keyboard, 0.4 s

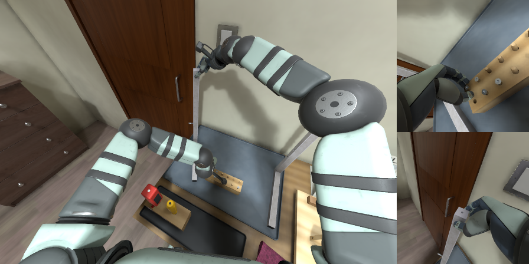R -8 248 549, -58 80 11, 4 -11 99, 7, tips 12 29 103, 12 61 104, 5 38 53, -8 36 47. L 68 638 317, 0 100 0, -34 0 -94, 18, tips 13 -24 104, 20 -55 105, 5 -55 105, -8 -34 55. Base. Head 6 48. Camera 700, 0 74 67, 100 0 0

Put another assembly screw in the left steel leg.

R> x7 L> r2 x10 thumb 0 -5 0 middle 0 7 0
